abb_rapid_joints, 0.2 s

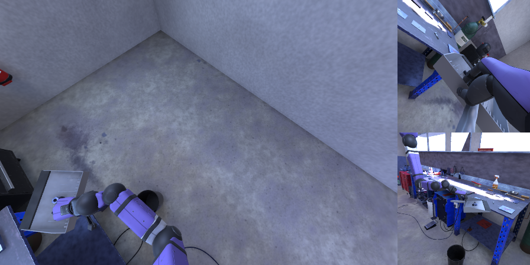R joints -56 12 94 -58 -43 5, 119 540 1033, 3 36 -93, -38 87 32, 0, tips 17 43 121, 22 58 122, 4 50 123, -11 48 118, -27 52 107. Torso joints 455. Base. Head 5 69. Camera 256 5 1712, 36 3 -93, 8 -100 0
MoveAbsJ [-56.1,12.1,94.3,-58.5,-43.2,5.2], vmax, fine, tool0;
g_MoveTo 0.0;
Set_thumb [17.0,42.6,120.8];
Set_index [21.6,58.3,121.9];
Set_middle [3.8,50.3,122.8];
Set_ring [-11.4,47.8,117.5];
Set_little [-27.0,52.5,106.7];
Set_torso [454.9];
Set_base [0.0,0.0,0.0];
Set_head [4.6,68.8];

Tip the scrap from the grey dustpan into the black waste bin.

MoveAbsJ [-56.5,11.8,94.7,-57.3,-43.1,3.8], vmax, fine, tool0;
Set_thumb [11.4,74.3,100.5];
Set_index [20.3,42.8,116.7];
Set_middle [5.7,33.8,112.4];
Set_ring [-10.8,43.0,115.0];
Set_little [-26.8,53.2,107.0];
Set_base [3.7,-4.3,-1.6];
